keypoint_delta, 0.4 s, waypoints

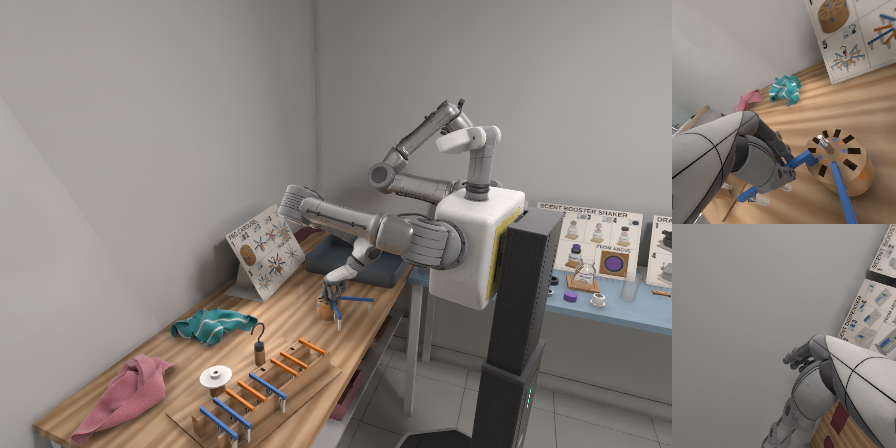R 420 240 1799, -57 -8 82, 73 42 55, 104, tips 9 -10 133, 25 112 135, 7 113 135, -11 113 131. L -8 796 1299, -6 100 -4, 96 7 26, 4, tips 17 -40 134, 25 -60 136, 6 -61 135, -11 -46 60. Base. Camera 893, 0 36 93, 100 0 0

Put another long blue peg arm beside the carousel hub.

R500500500t500500500i500500500 L501507500495500499504501502t498488496i498508497m500505498r500500500 B500500500
